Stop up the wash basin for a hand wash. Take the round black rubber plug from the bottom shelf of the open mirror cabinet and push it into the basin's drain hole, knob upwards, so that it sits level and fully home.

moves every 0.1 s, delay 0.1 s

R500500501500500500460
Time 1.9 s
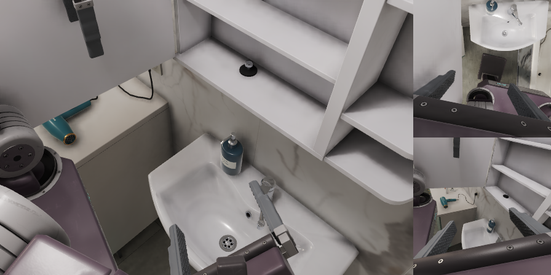C551 R505618313483539590586461533110e462573278 L447609396500600500549500413110e405572361

R503502508500501501460
R508506520499503502460
R512511533499505503469
R515514544499507504500
R517516550498508505500
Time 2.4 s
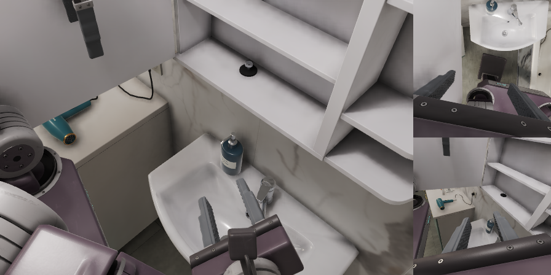C551 R510622326487540591589465528046e462573279 L447609396500600500549500413110e405572361

R517516551498509505500
R515516551498510505500
R514515551498511505500
R513515551498511505500
R512515551498511506500
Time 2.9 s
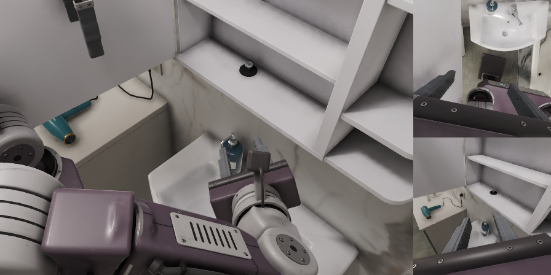C551 R518630353497543590596475515046e463573283 L447609396500600500549500413110e405572361

R510516552498512506500
R510516552498512505500
R508516552497513505500
R507516552497513505500
R506515552497513505500
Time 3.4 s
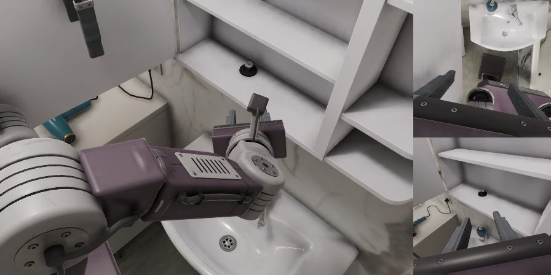C551 R522639381511548587599486495046e469575292 L447609396500600500549500413110e405572361

R505515551497514505500
R503516551498515505500
R502517551498515504500
R501517551498515504500
R500517550498516504500
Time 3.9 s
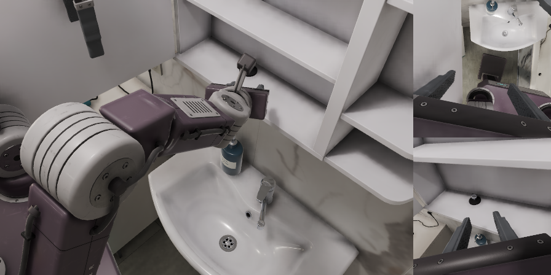C551 R524649409528554580596494471046e473581309 L447609396500600500549500413110e405572361

R499516548498517504500
R499515546499518504500
R500513540500517503500
R502510532500515502500
R503507523501512501500
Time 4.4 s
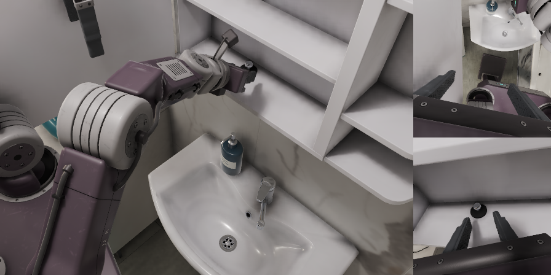C551 R523658431546558567583499444046e471594330 L447609396500600500549500413110e405572361

R502505514501509501500 L500499498
R501502507501505500500
R501500502501502500500
hold
hold
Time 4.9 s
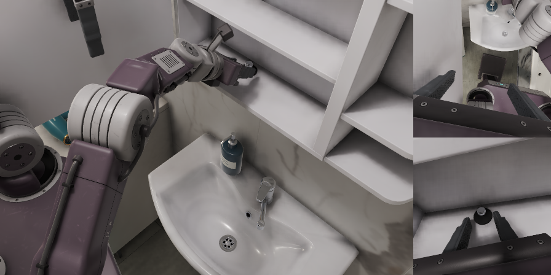C551 R524659435551558563578500437046e471599335 L447609396500600500549500413110e405572361

hold
hold
hold
R500498497
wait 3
R504501504
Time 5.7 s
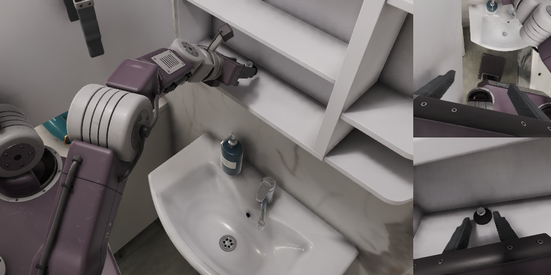C551 R524659435551558564578500437046e471598334 L447609396500600500549500413110e405572361

R508504510
R510505512
R510503510
R508501507
R506500505
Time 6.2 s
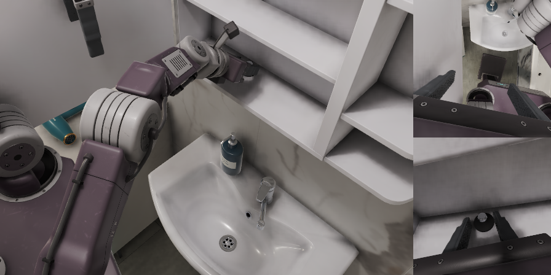C551 R528661440551558563578500437046e473606339 L447609397500600500549500413110e405572361

hold
hold
hold
R499499499500500500460
R500499499500500500460
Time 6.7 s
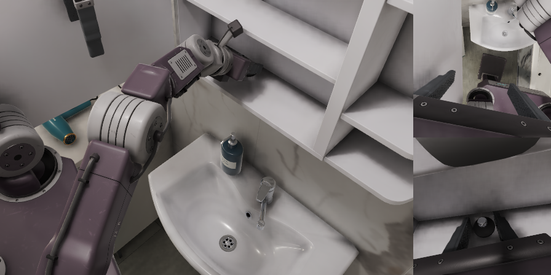C551 R529661442551558563578500437046e474607340 L447609396500600500549500413110e405572361

R500499498500500500460
R500499498500500500465
hold
hold
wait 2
R496495494
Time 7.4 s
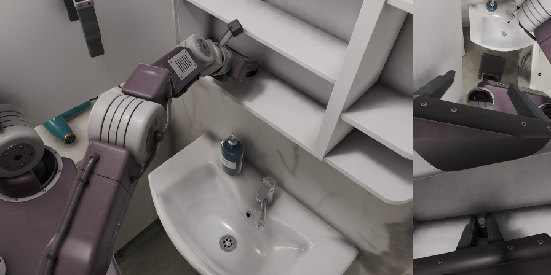C551 R529661442551558563578500437018e474607340 L447609396500600500549500413110e405572361

R492490490
R487489484500495499500
R483490479500489499500
R479492471500484499500
R475493465500482499500
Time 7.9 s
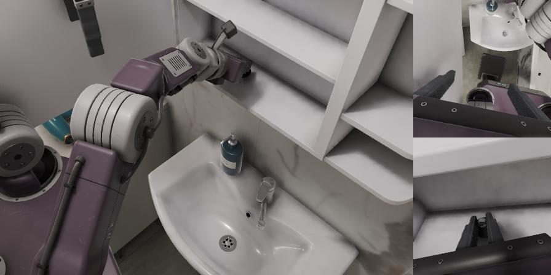C551 R522657434543557570586498449018e472594330 L447609397500600500549500413110e405572361

R474496462500481499500
R474502462500480499500
R476512463499480500500
R480521465498480501500
R486531467497481501500
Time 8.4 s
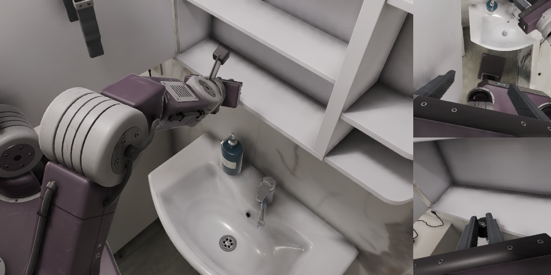C551 R510659415517557580598497481018e473584315 L447609396500600500549500413110e405572361

R491538469497481501500
R496543471497480501500
R499546472498480502500
R501548472498481502500
R502548472499482502500
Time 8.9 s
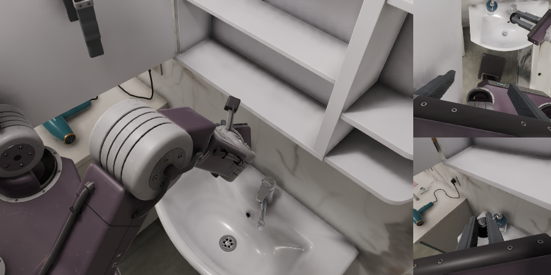C551 R508684399485561578598499519018e488592317 L447609396500600500549500413110e405572361

R502547472499483501500
R502547472500483501500
R501546471501484501500
R501545470501485501500
R500542472501486500500
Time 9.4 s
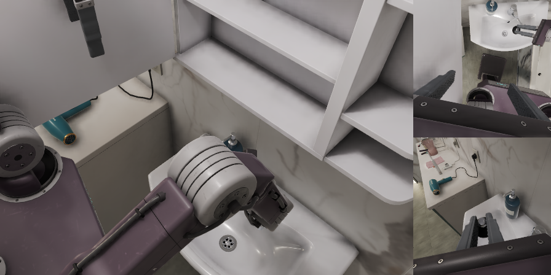C551 R509707385463559571589501545018e507612318 L447609396500600500549500413110e405572361

R500537474501487500500
R499528479501490500500
R498519485501494500500
R498510492501497499500
hold
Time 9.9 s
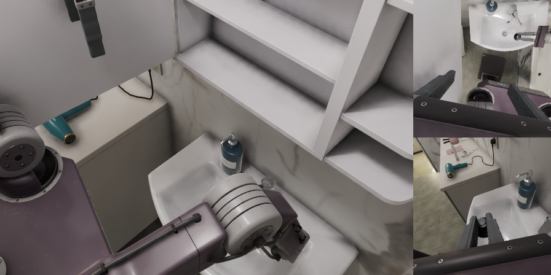C551 R509721376452558566581500559018e514626315 L447609396500600500549500413110e405572361

hold
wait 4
R499499500
hold
hold
hold
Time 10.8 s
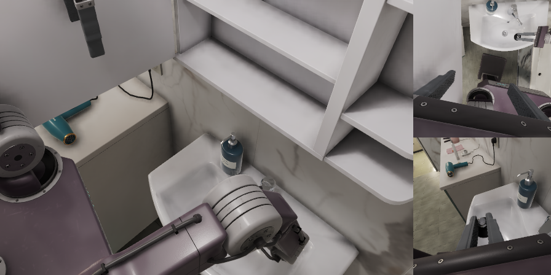C551 R509721376452558566581500559018e514626316 L447609396500600500549500413110e405572361

R500500500 L499500499
R500504499e500506500 L499504499e500505500
R499509499e500511500 L499509499e500510500
R499514499e500515500 L499514499e500516500
R499518500e500520500 L499519499e500519500
R499523499e500524501 L499524499e499522499
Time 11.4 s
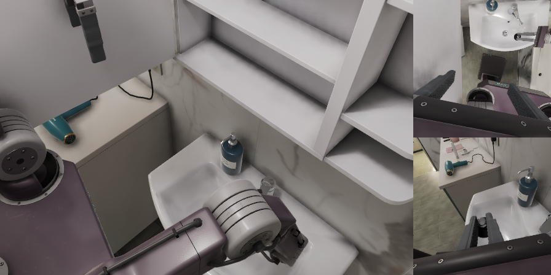C551 R509726376452558566581500559018e514632316 L447614396500600500549500413110e405578361

R499527499e501527501 L499527499e497522498
R499525499e501525500 L499524499e498521499
R499521499e500522500 L499521499e499521500
R500519499e500520500 L498520499e500521500
R500518500e500520500 L498519499e500521500
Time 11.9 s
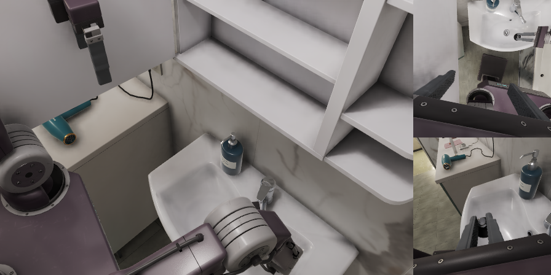C551 R509739376452558566581500559018e515645316 L447627396500600500549500413110e404590360

R499519500e500521500 L499519499e500521500
R499519499e500521500 L499519499e501521501
R499521499e500522500 L499521499e500521500
R499520499e500521500 L499520499e500521500
R499520500e500521500 L499520499e500521500
